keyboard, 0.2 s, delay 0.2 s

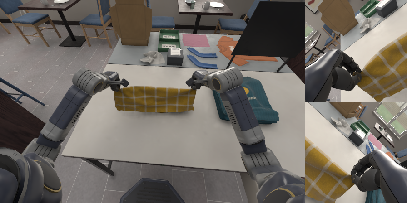R 208 460 448, -1 98 18, -8 -18 98, 0, tips 16 45 122, 22 56 125, 5 55 124, -12 51 122, -28 53 109. L -176 459 438, 1 99 17, -5 17 -98, 0, tips 16 -43 122, 21 -56 125, 4 -55 124, -12 -51 122, -28 -53 109. Base. Head 5 52. Camera 1430, 0 79 61, 100 0 0

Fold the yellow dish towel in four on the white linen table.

R> f11 w13 L> f12 w14
